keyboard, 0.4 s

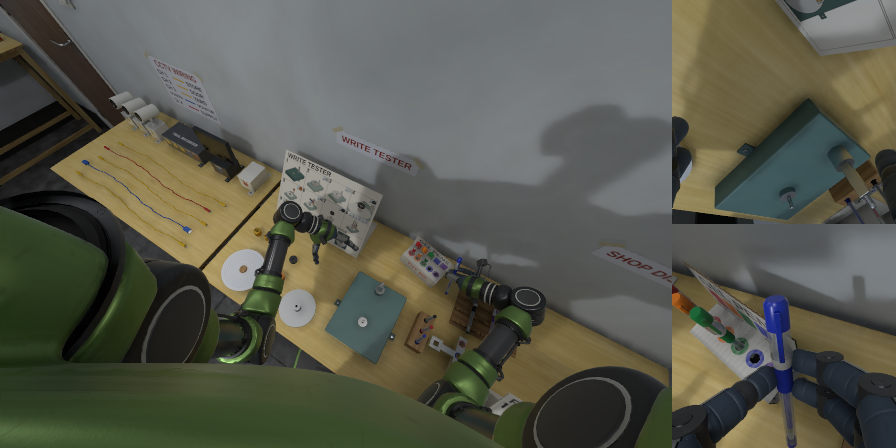R 403 823 281, -3 78 62, 99 10 -8, 8, tips 0 -13 146, 12 12 147, -12 12 147. L -3 832 357, 35 90 -25, 94 -31 16, 126, tips 0 75 145, 12 -74 147, -12 -74 147. Base. Camera 977, 0 87 50, 100 0 0

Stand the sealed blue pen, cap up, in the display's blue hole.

R> a21 r20 w20 i14 q5 l1 x8
